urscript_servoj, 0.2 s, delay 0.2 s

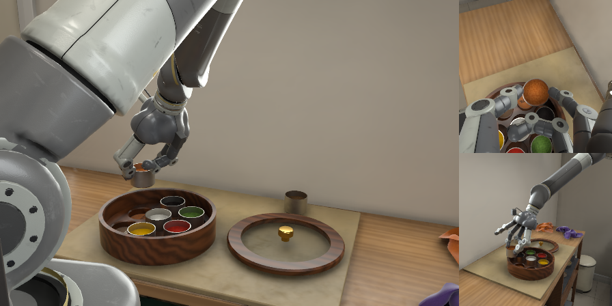R joints 44 46 51 106 -25 27 36, 683 66 133, 34 41 -85, 81 -59 4, 46, tips 0 -35 176, 30 126 155, 0 34 179, -30 -25 119. Torso joints 755. Base. Camera -248 -234 498, 94 12 -33, 14 -99 3
servoj([0.7681, 0.7977, 0.8943, 1.8575, -0.4367, 0.4666, 0.6215])
rq_move(179)
set_thumb([0.000, -0.035, 0.176])
set_index([0.030, 0.126, 0.155])
set_middle([0.000, 0.034, 0.179])
set_ring([-0.030, -0.025, 0.119])
set_torso([0.755])
set_base([0.000, 0.000, 0.0000])

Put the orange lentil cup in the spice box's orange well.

servoj([0.8566, 0.8457, 0.9539, 1.9028, -0.4680, 0.5152, 0.4674])
rq_move(204)
set_thumb([0.000, -0.027, 0.174])
set_index([0.030, 0.126, 0.156])
set_middle([0.000, 0.021, 0.176])
set_base([0.000, 0.000, 0.0001])
